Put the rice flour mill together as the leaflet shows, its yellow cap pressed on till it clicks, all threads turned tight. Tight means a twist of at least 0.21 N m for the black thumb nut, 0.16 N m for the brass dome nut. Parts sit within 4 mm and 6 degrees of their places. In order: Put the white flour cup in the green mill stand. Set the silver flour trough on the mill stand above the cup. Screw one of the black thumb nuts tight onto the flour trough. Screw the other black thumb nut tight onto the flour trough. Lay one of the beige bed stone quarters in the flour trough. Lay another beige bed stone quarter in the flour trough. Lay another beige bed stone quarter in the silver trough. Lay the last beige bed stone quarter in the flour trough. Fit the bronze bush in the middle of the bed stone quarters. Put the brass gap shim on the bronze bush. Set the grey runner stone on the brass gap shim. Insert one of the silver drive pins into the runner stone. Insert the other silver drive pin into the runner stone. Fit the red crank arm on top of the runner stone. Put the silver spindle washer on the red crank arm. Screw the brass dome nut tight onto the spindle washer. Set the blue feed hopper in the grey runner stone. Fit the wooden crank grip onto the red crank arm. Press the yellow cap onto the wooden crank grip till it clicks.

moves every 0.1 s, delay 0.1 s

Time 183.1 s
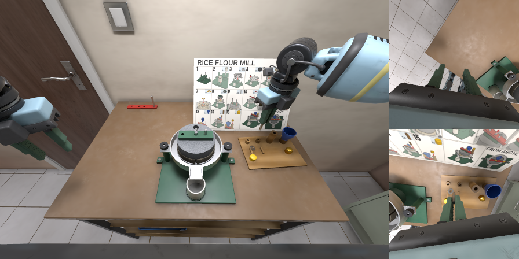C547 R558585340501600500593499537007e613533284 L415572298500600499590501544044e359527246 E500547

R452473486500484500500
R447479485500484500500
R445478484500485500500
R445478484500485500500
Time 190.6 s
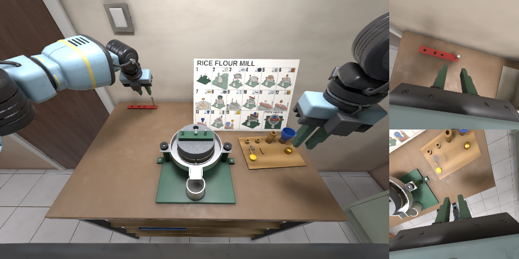C547 R566570302501600501597499477020e630526264 L441592394500590543600499502031e411534298 E500547

R546501489500522500500 L506509523504503501500
R533504491500516499500 L503508512
R519506495500509499500 L500506504
R507507499500504499500
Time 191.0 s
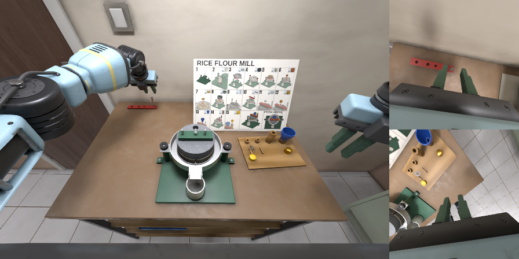C547 R583571298502600501587499450020e639532248 L443595402500588547600500498031e424541302 E500547

R502506500
hold
L501500500
hold
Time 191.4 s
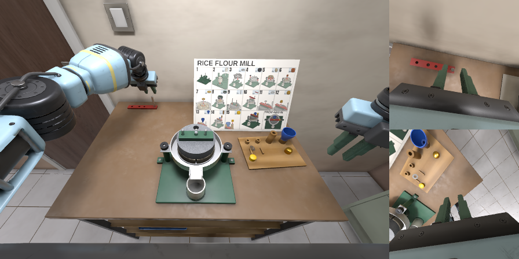C547 R585573298502600501586498448020e640534246 L443596403500588547600500499031e425542302 E500547

hold
hold
L499507501
L499515501
L499522501
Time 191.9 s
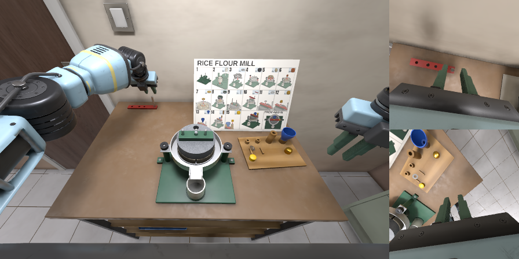C547 R585573298502600501586498449020e640534246 L443597403500588547600500499031e425542302 E500547

L499523501501500500500
L499521501
L499516500
L500510500
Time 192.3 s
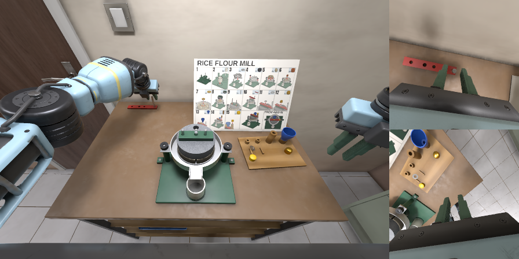C547 R585573298502600501586498449020e640534246 L443606403500588548600500498031e426548302 E500547

L500506500
hold
hold
hold
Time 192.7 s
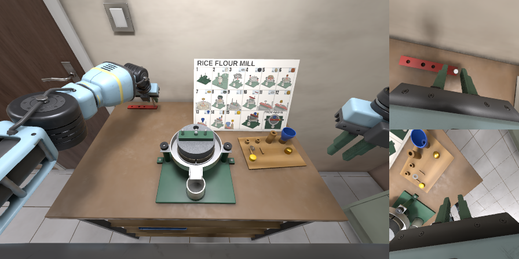C547 R585573298502600501586498449020e640534246 L443609403500588548600500499031e427549302 E500547

L501500500500500500469
hold
hold
hold
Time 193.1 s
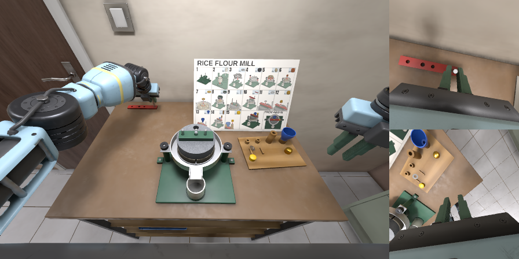C547 R585573298502600501586498449020e640534246 L443609403500588548600500499009e427549302 E500547

hold
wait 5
L500490500
L499480499
L493471492
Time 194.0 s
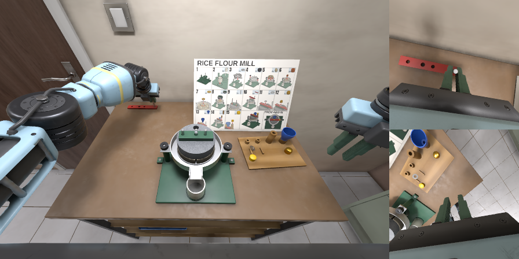C547 R585573298502600500586498449020e640534246 L443608403501588548600500498009e427549302 E500547

L488471482
L481475473e449470487
Re500497499 L478483467e448473481
R500500500 L475486463
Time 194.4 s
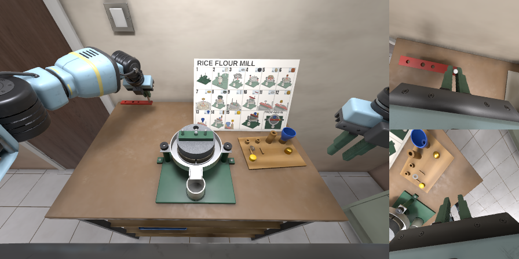C547 R585572297502600501586498449020e640534246 L439597396500588548600500499009e411538299 E500547

L474483457
L474481451
L484480447
L498477447
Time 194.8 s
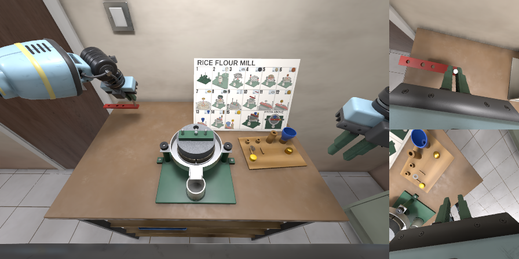C547 R585572297502600501586498449020e640532246 L428590378501588548600500499009e388529286 E500547

L518476453e484481480
L534477460
L546479468500499500500
L552483474
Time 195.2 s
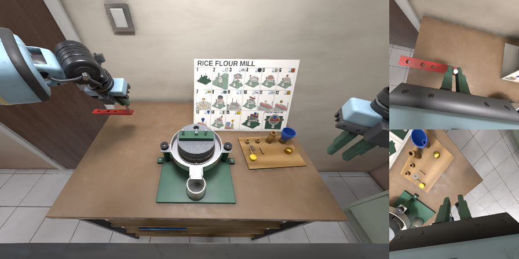C547 R585573298502600501586498449020e640532246 L434581358501588548600500499009e380522277 E500547

L554482477e527482515
L554482477e532479515
L553482477e533480514
L553483477e537481514
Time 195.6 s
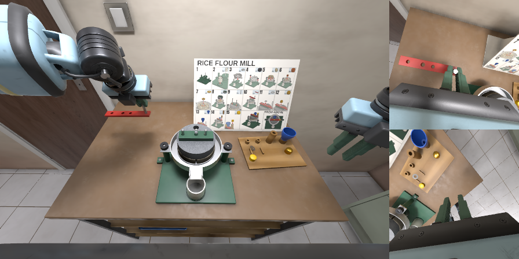C547 R585572297502600500586498449020e640532246 L457573347500588548600500500009e390514283 E500547

L553482478500500501500e541481513
L553484478e543484512
L553483478e544483508
L554482477e546482505
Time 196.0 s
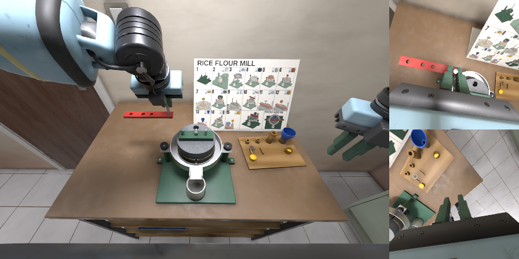C547 R585572297502600500586498449020e640532246 L480565337499588547600500501009e407507288 E500547

L553483477e547485503
L552483478e547486500
L551484478
L548484479
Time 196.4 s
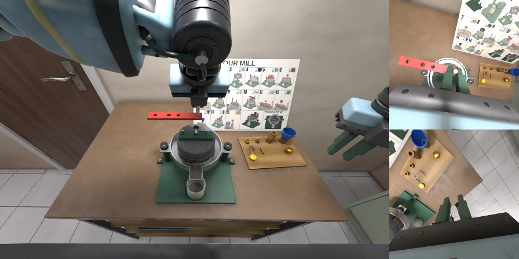C547 R585572297502600501586498449020e640532246 L503558328500588548600500500009e428500290 E500547

L537491484
L524498490500500500500
L511503496
L503504499
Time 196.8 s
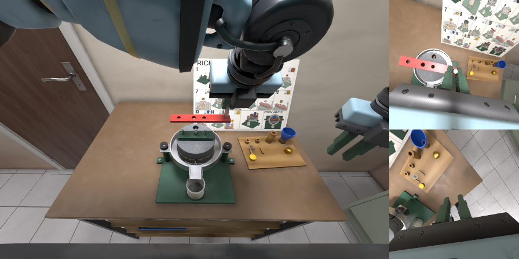C547 R585572298502600501586498449020e640532246 L520554321499588548600500501009e443498289 E500547

L499502500
hold
L500500500
L500500500
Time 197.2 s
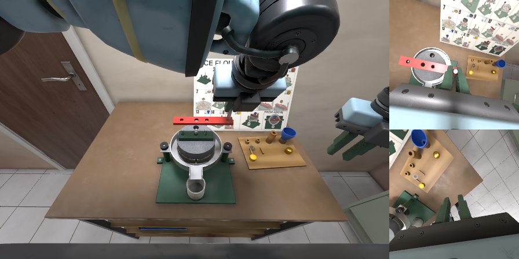C547 R585572298502600501586498449020e640532246 L521555320500588548600500500009e444498289 E500547

hold
hold
L499507500
L499515500501499501500
L500517500
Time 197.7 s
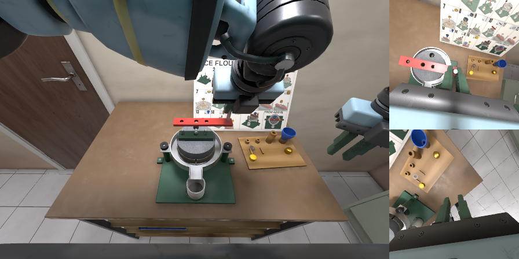C547 R585572298502600501586498449020e640532246 L520558321500588548600500501009e444499289 E500547

L500513500
L500507500
hold
hold
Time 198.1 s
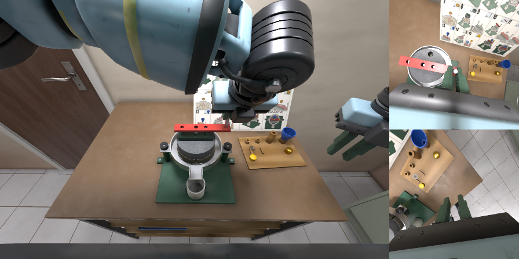C547 R585572298502600501586498449020e640532246 L521563321499588548600501501009e445501290 E500547

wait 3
L500501500
L500503500
L500505499
L500505499
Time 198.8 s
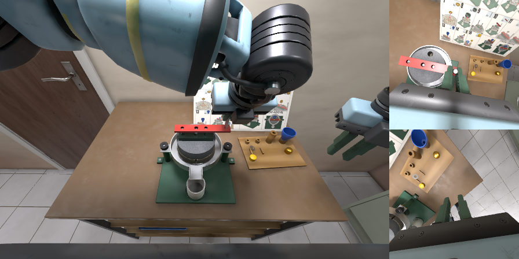C547 R585572298502600501586498449020e640532246 L521564321499588548600501501009e446502291 E500547

L500505500
L500504500
L500504499
L500505499
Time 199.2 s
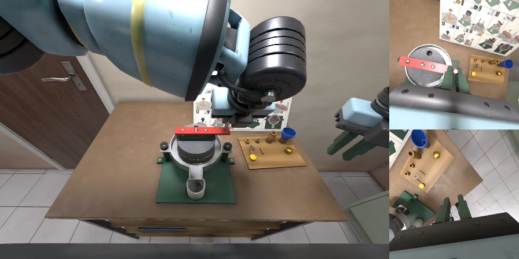C547 R585572298502600501586498449020e640532246 L521566321499588548600501501009e446503291 E500547

L499504500
hold
hold
hold
L500502500
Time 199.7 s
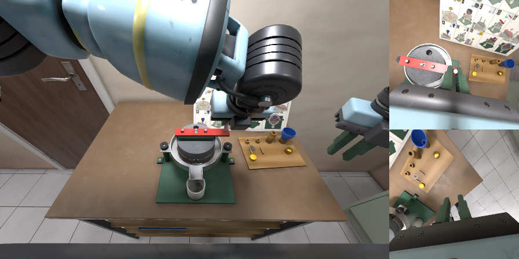C547 R585572298502600501586498449020e640532246 L520568321499588548600501501009e446503291 E500547

L500504500
hold
L500501499
hold
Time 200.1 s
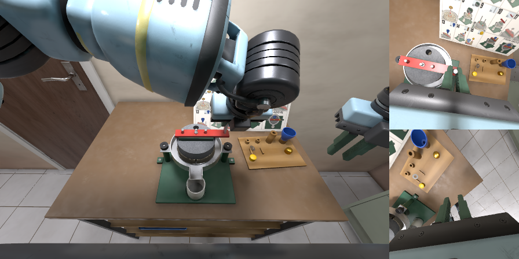C547 R585572298502600501586498449020e640532246 L521569321499588548600501501009e446504292 E500547

hold
L500501500500500500515
hold
hold
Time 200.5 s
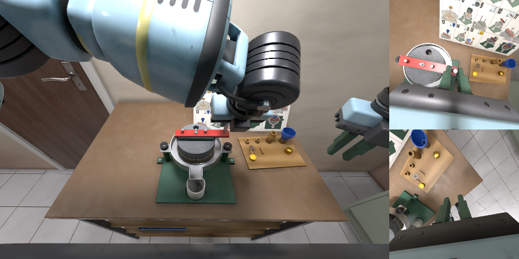C547 R585572298502600501586498449020e640532246 L521569321499587549600501501022e446504292 E500547

hold
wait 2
R497504507502488502500 L500490500
R493509515505476503503 L499479500e497489494
R491511518507471504500 L495470500e492485492
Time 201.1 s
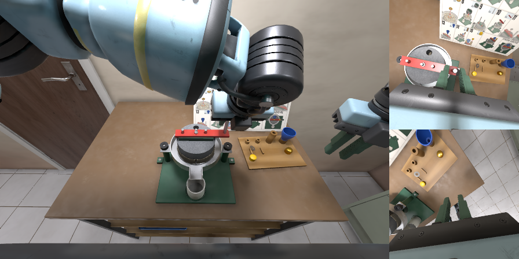C547 R584574300500600503591501459020e640533246 L521566321499587549600501501024e446503291 E500547

R490512519507468504500 L487469498499500500500e485485492
R490512519508467504500 L470482494496496499500
R490512519508467504500 L453498490493492498500
R490511519508467504500 L445506489492491497500
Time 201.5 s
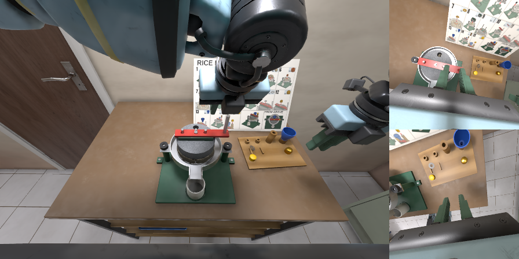C547 R579579308491599511599508507023e640535248 L511556319498589545600500505024e438497289 E500547

R489512519508467503503 L442508489492491498500
R490512519508467503500 L442509488492491498500
R490511518507467504500e497501508 L442509488492492498500e445508488
R490511517507467504500 L442508488491492498500e446510484
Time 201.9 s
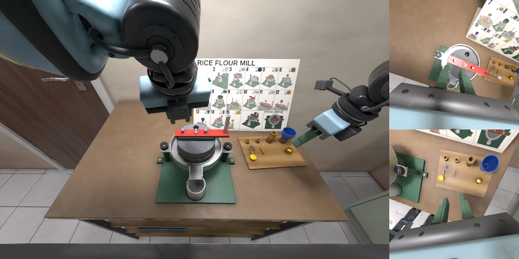C547 R575584316479597514583510555026e639537250 L486560313496594534598497518024e415500287 E500547

R490511518508467504500 L442508488491491498500e448513481
R490512517508467504500 L443509488492491499500e449516478
R490512517508467504503 L442508488492492499500e449518473
R491512517508467503500 L442508488492492498500e451521469
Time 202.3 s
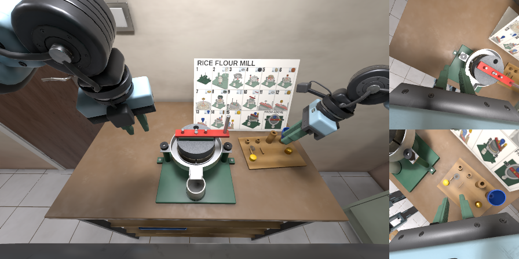C547 R570590323467594510546506589026e637538255 L461563308496597522595497531024e392506279 E500547

R491511517508467503500 L443508488492492498500e455522466
R491511516507467504500 L442507488492491499500
R491511515507468504500 L443507488492491499500
R494512511506474503500 L445507489492492498500
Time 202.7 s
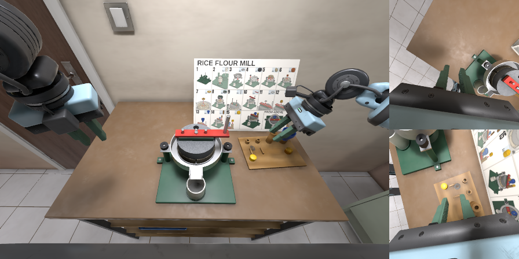C547 R566595331459591501498498600029e633541264 L436567302497599510590498543024e371516264 E500547

R496511508504483502500 L448507489493493498500
R498509504502492501500 L461508492495494499500
R499508501501497500500 L476509495496496500500
R500505501 L489508498
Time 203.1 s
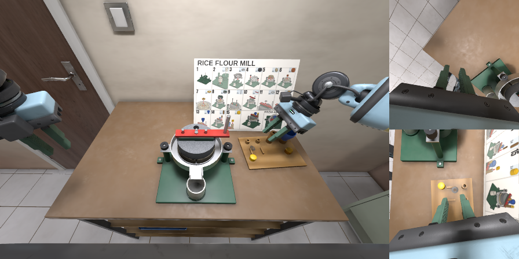C547 R565599333456590496476493597029e629544269 L417570298500600500586500552024e360527249 E500547

L497506500
L500504500
hold
hold
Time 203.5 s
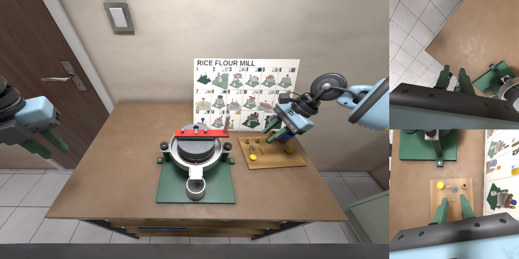C547 R564600334457590496476493597029e629545269 L415573298500600499585501552024e359529247 E500547

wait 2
R496509500501500497500
R492519500501500495500
R489527500500500496500
R488529500500501498500
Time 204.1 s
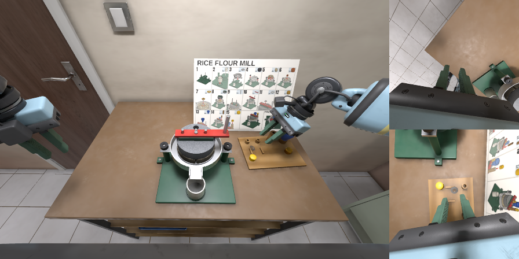C547 R563604334460592497475493597029e628545271 L415573298500600499585501552024e359529247 E500547

R489528500e494507507
R490523499
R493515500
R496509500
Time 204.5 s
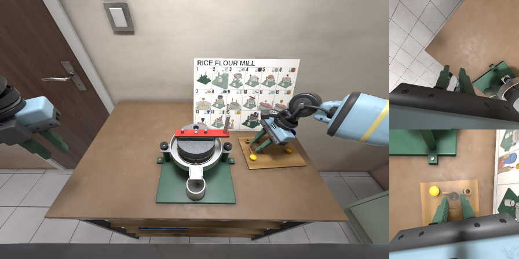C547 R558616333462592497476493597029e625549274 L415572298500600499585501552024e359529247 E500547

R499504500
hold
hold
R499503499500500500492
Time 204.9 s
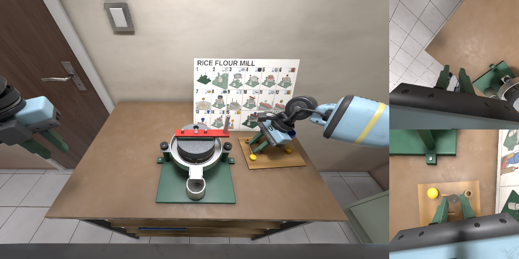C547 R557617333462592497476493597029e625550274 L415572298500600499585501552024e359529247 E500547

hold
R500502500
hold
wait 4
R504492500
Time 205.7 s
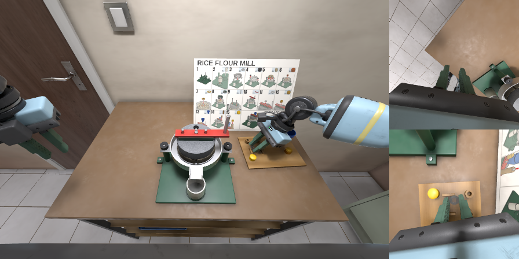C547 R557617333461592497476493597022e625550274 L415572298500600499585501552024e359529247 E500547

R508482500
R507470501
R505464500
R502458500500499500500
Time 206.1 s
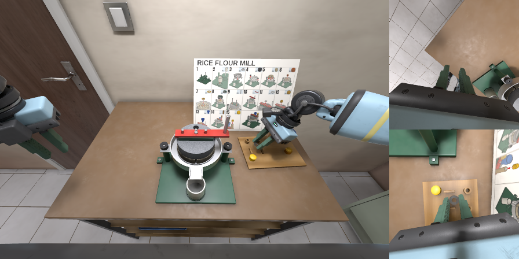C547 R559610333462592497476493597022e626547273 L415572298500600499585501552024e359529247 E500547

R500456499500499500497e500481500
R499456499 Le501495499
R499456499
R496456499
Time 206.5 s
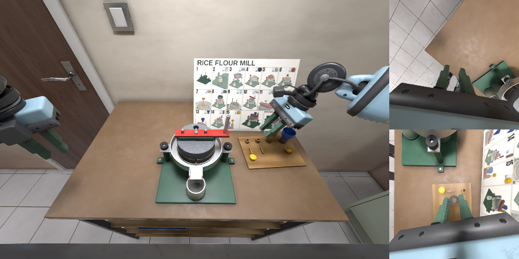C547 R560591333462592497476493597022e627540272 L415573298500600499585501552024e359528247 E500547

R493456498
R486458497
R480461496500499499500
R470465493501493495500e481477517
